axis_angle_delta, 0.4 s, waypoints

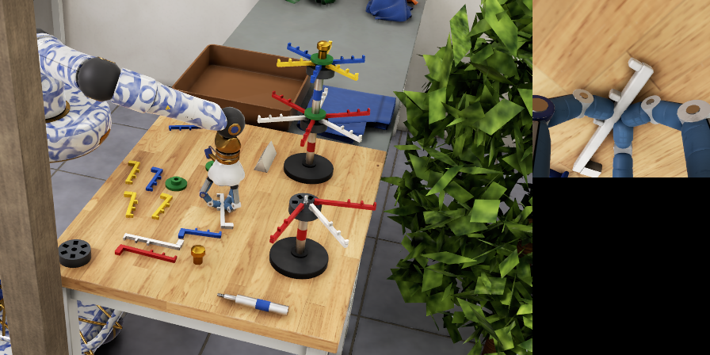R 589 -31 0, -1 0 -100, 94 33 -1, 6, tips 0 -16 132, 5 6 131, -7 6 130. Base. Camera 1036 -1544 1132, -18 82 -55, 96 27 7

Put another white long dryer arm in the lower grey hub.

position: 0.0 0.0 1.0; gripper: 0.0; thumb: 0.0 1.2 -0.9; index: -1.0 -1.1 -1.0; middle: 1.1 -0.8 -1.0
base: 0.0 0.0 0.0
